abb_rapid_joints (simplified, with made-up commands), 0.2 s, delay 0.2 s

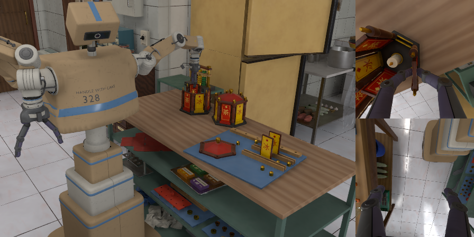R joints -9 138 21 128 -59 38 63, 289 -372 243, 0 0 -100, 0 100 0, 126, tips 0 -74 146, 0 74 147. L joints 47 116 -109 41 -57 58 -3, -106 775 135, 2 -2 -100, -85 53 -3, 2, tips 0 10 145, 0 -9 146. Torso joints 430. Base. Camera 1385 -756 790, -67 63 -38, 68 73 1
T_ROB_R: MoveAbsJ [-8.6,138.0,21.3,128.0,-59.5,37.8,62.8], v10, fine, tool0;
T_ROB_R: g_MoveTo 126.1;
T_ROB_R: Set_thumb [0.0,-74.4,146.1];
T_ROB_R: Set_index [0.0,73.6,146.7];
T_ROB_L: MoveAbsJ [47.5,115.7,-108.9,40.6,-57.0,58.0,-3.2], v10, fine, tool0;
T_ROB_L: g_MoveTo 2.3;
T_ROB_L: Set_thumb [0.0,10.1,144.9];
T_ROB_L: Set_index [0.0,-8.7,145.8];
Set_torso [429.5];
Set_base [0.0,0.0,0.0];

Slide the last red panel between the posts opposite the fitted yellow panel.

T_ROB_L: MoveAbsJ [50.2,115.4,-110.3,41.1,-56.6,56.1,-2.8], v60, fine, tool0;
T_ROB_L: g_MoveTo 0.0;
T_ROB_L: Set_thumb [0.0,-2.7,138.8];
T_ROB_L: Set_index [0.0,11.5,135.5];
Set_base [-0.2,0.0,0.0];
